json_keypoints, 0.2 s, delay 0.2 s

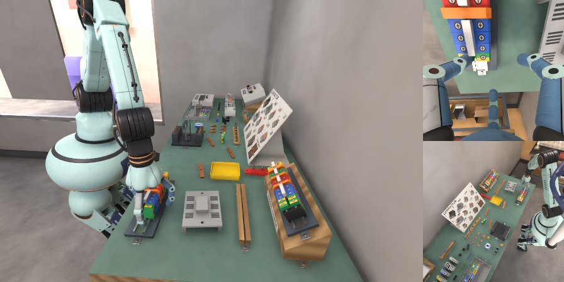R 241 -400 900, 3 -3 -100, 77 -64 4, 83, tips 0 -47 147, 44 25 147, -44 25 147. Base. Camera 369 -856 1328, 8 90 -44, 100 -8 1
{"arm": {"points": [237.2, -397.2, 1020.2, 201.4, -367.8, 898.2, 280.4, -433.0, 902.4], "thumb": [0.0, -46.8, 147.4], "index": [43.7, 25.4, 146.9], "middle": [-43.8, 24.9, 146.8]}, "base": [0.0, 0.0, 0.000]}

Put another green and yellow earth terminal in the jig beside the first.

{"arm": {"points": [237.8, -383.3, 1047.8, 203.7, -352.7, 923.6, 288.0, -425.5, 932.8], "thumb": [0.0, -54.3, 147.1], "index": [45.2, 26.4, 146.8], "middle": [-45.4, 25.8, 146.8]}, "base": [-0.2, 0.1, 0.000]}
